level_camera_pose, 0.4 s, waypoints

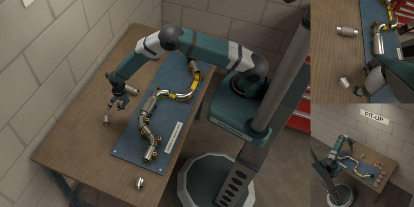R -210 1193 866, -56 80 -20, 75 60 27, 27, tips 15 17 124, 15 76 125, 7 44 74. Base. Camera 2162, 0 80 60, 100 0 0
R448798467444580480575560527027t500500500i500500500m500500500 B500500500

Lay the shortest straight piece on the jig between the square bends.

R437804462440580494579560509027
